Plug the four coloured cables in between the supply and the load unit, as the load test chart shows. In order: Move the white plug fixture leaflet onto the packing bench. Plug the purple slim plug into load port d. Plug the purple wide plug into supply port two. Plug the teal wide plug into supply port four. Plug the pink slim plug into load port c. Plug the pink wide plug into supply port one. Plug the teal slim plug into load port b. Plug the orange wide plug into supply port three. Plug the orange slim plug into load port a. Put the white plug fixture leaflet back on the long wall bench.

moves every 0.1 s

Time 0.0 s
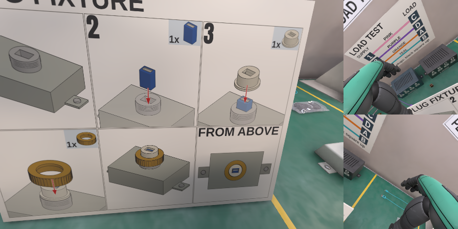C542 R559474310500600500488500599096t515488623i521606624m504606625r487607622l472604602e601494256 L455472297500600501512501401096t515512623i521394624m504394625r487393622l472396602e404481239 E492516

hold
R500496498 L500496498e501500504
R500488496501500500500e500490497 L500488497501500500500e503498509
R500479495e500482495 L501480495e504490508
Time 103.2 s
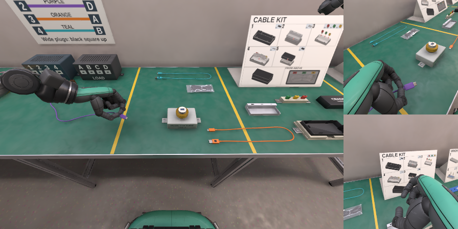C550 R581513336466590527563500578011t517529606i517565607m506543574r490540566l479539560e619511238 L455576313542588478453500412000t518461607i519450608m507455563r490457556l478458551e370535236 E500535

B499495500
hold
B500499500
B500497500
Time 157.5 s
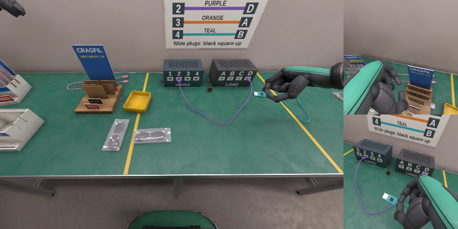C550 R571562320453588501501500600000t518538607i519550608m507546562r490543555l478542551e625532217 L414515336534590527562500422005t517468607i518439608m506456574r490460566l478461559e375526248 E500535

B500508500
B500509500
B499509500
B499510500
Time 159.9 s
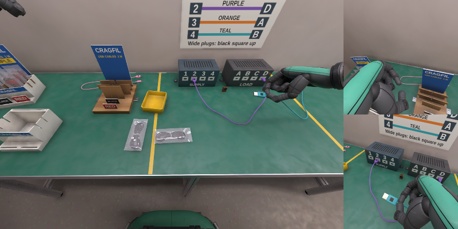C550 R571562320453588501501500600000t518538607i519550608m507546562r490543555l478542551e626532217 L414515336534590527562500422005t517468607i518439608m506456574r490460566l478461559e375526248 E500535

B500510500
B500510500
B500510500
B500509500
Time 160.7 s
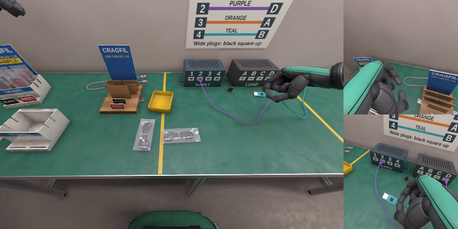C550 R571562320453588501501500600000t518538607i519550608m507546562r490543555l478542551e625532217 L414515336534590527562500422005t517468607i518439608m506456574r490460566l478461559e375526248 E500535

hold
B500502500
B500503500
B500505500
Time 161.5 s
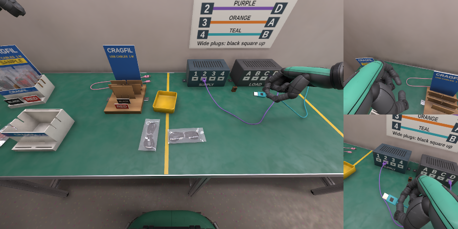C550 R571562320453588501501500600000t518538607i519550608m507546562r490543555l478542551e626532217 L414515336534590527562500422005t517468607i518439608m506456574r490460566l478461559e375526248 E500535

B500514500
B500516500
B500517500
B500517499
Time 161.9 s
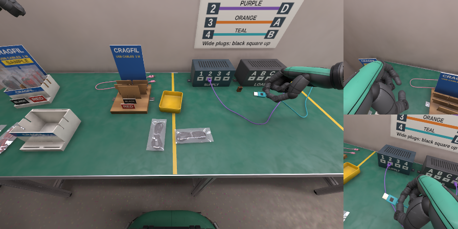C550 R571562320453588501501500600000t518538607i519550608m507546562r490543555l478542551e625532217 L414515336534590527562500422005t517468607i518439608m506456574r490460566l478461559e374526248 E500535

B500517500
B500517500
B500516500
B500515500
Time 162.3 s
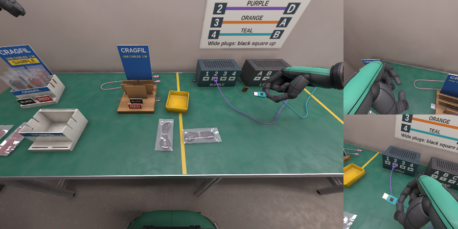C550 R571562320453588501501500600000t518538607i519550608m507546562r490543555l478542551e626532217 L414515336534590527562500422005t517468607i518439608m506456574r490460566l478461559e375526248 E500535

B500514500
B500512500
B500510500
B500508500
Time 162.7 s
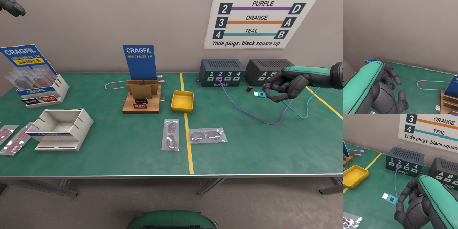C550 R571562320453588501501500600000t518538607i519550608m507546562r490543555l478542551e625532217 L414515336534590527562500422005t517468607i518439608m506456574r490460566l478461559e375526248 E500535

B500506500
hold
hold
hold
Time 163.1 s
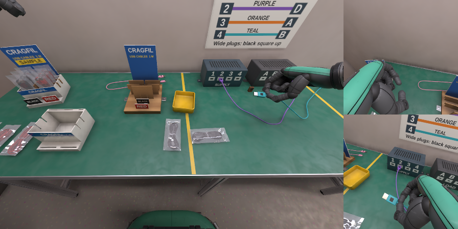C550 R571562320453588501501500600000t518538607i519550608m507546562r490543555l478542551e625532217 L414515336534590527562500422005t517468607i518439608m506456574r490460566l478461559e375526248 E500535

hold
hold
R505499500500502500500
R513500499500505500500
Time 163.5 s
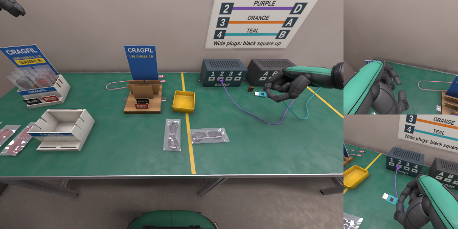C550 R572562320453588502503500600000t518538607i519550608m507546562r490543555l478542551e625533217 L414515336534590527562500422005t517468607i518439608m506456574r490460566l478461559e375526248 E500535

R525500499500508499500
R535500498500511499500
R544500498500515499500
R549500499500517499500
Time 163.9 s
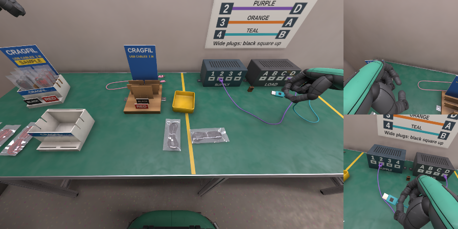C550 R588562320455589510521499598000t518538607i519550608m507546562r490543555l478542551e625534210 L414515336534590527562500422005t517468607i518439608m506456574r490460566l478461559e374526248 E500535

R550500499499518499500e497506486
R548500501499518498500e498506490
R536500506499518498500t500511493i502489492
R521500513499518498500t501513492i503488491
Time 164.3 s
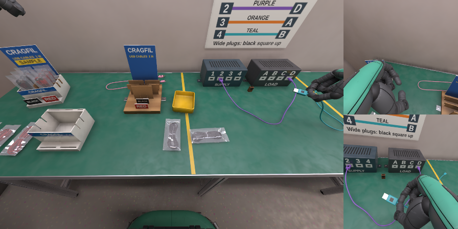C550 R606562322460589520545500589000t519538607i520550608m507546563r490543555l478542551e624536206 L414514336534590527562500422005t517468607i518439608m506456574r490460566l478461559e374526249 E500535

R501500523499519498500t501515490i503486489
R485500531500519498500t501513492i503488491
R472500536500518499500t501515491i503486490
R467503538499518499500t501517489i503485488
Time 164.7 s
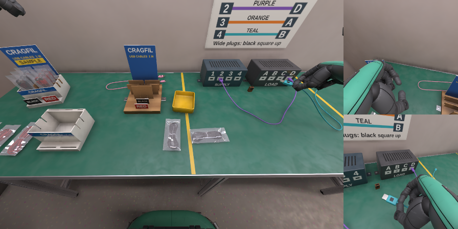C550 R599562335468590529567501574000t518539607i519550608m507546563r490543555l478542551e625531219 L414515336534590527562500422005t517468607i518439608m506456574r490460566l478461559e374526248 E500535

R467509536499517498500t502518488i504483487
R470517533499517498500t501517489i503485488
R474526528500516499500t501516490i503486489
R478533524500515499500t501516489i503485488e485494544
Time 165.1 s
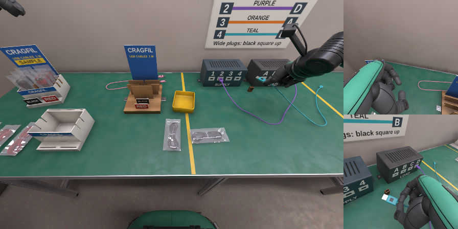C550 R588571349476591534583500556000t518539607i520550608m507546563r490543555l478542551e622527241 L414515336534590527562500422005t517468607i518439608m506456574r490460566l478461559e375526248 E500535

R483535522500512499500t502518488i504483487
R487529522500510500500t502520486i504482485
R492522519500507500500t502518488i504484487
R496513516500504500500t502520486i504482485
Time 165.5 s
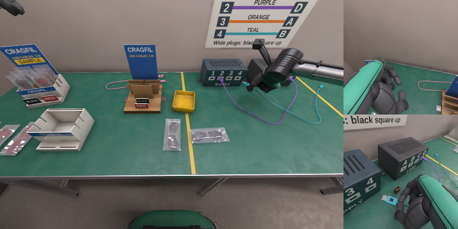C550 R583582358481591537589500545000t518539607i519550608m507546563r490543555l478542551e615526255 L414514336534590527562500422005t517468607i518439608m506456574r490460566l478461559e375525248 E500535

R498506512
R499502508t501516490i503485489
Rt500512493i502489492m500500499r500501499l500500499
Rt500510494i502491493
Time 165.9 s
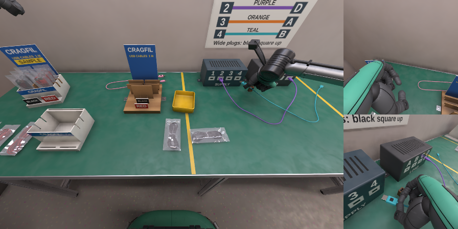C550 R583583361481591536590500544000t518539607i520550608m507546562r490543555l478542550e613527259 L414514336534590527562500422005t517468607i518439608m506456574r490460566l478461559e375526248 E500535

hold
Ri502490493r500500501l500500501
Rm500500501
hold
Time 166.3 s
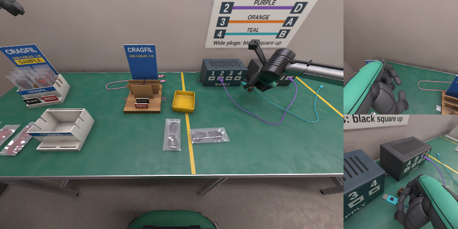C550 R583583361481591537590500545000t518539607i519550608m507546562r490544556l478542551e613527259 L414514336534590527562500422005t517468607i518439608m506456574r490460566l478461559e375526248 E500535

R499499502501501500500
R497500505502502500500
R495501506503503501500
R494501507504503501500
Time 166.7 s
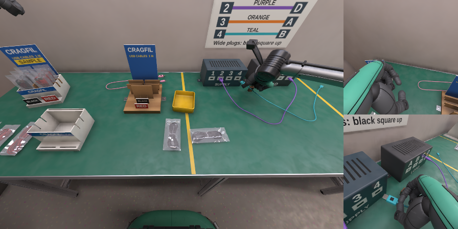C550 R582583363482590540591500542000t518539607i519550608m507546563r490544556l478542551e612527260 L414514336534590527562500422005t517468607i518439608m506456574r490460566l478461559e375526248 E500535

R496500506503502501500
R498499503
hold
hold
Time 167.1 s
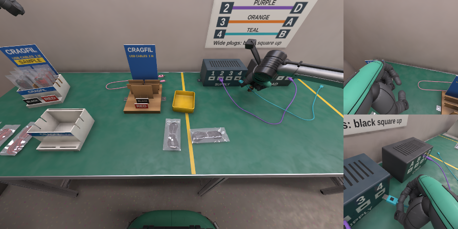C550 R581583364482589542591500541000t518539607i519550608m507546563r490544556l478542551e611527262 L414514336534590527562500422005t517468607i518439608m506456574r490460566l478461559e374526248 E500535

hold
hold
hold
R500499502501501500500
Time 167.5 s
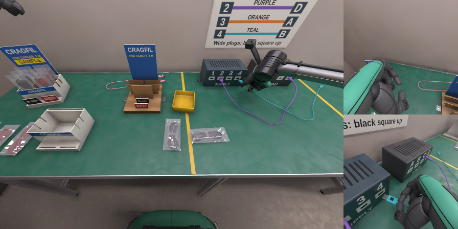C550 R581583364482589542591500541000t518539607i519550608m507546563r490544556l478542551e611527262 L414514336534590527562500422005t517468607i518439608m506456574r490460566l478461559e375526248 E500535

R500499505
R500500506
R500500505
R500500504500502500500
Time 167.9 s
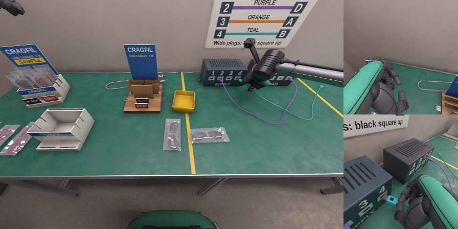C550 R581583366482589543592499540000t518539607i519550608m507546563r490544556l478542551e610527263 L414514336534590527562500422005t517468607i518439608m506456574r490460566l478461559e375526248 E500535

R498499503500504500500
R497499501500507500500e493496508
R496499500500510500500
R495499501500511500500
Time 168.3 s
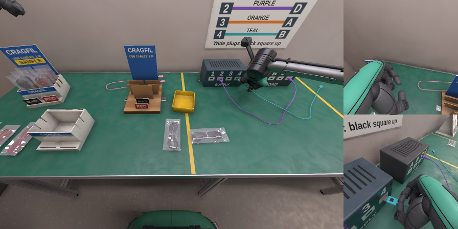C550 R580583367487589545596500529000t518539607i519550608m507546563r490544556l478542551e607527267 L414514336534590527562500422005t517468607i518439608m506456574r490460566l478461559e374526249 E500535

R495500501500511500500t501511493i503489492
R495500501500511500500t501513492i503487491
R495500502500511500500t501515490i503486489
R495500503500511500500t502517489i504484488
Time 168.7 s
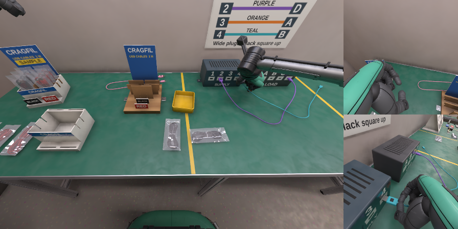C550 R578583367494589546599500513000t518539607i519550608m507546563r490544556l478542551e603527271 L414514336534590527562500422005t517468607i518439608m506456574r490460566l478461559e374526249 E500535

R494500503500510500500t502518488i504483487
R496500503500506500500t502520486i504482485
hold
hold
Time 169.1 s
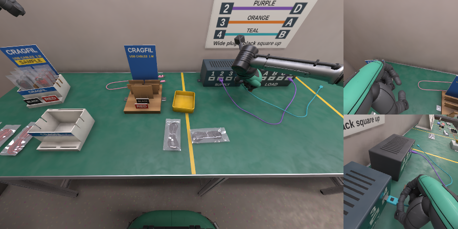C550 R577583368497589546600500506000t518540607i519550608m507546563r490544556l478542551e600527274 L414514336534590527562500422005t517468607i518439608m506456574r490460566l478461559e375526249 E500535

Rt502519487
hold
R499500503501501500500
R499500505503502500500
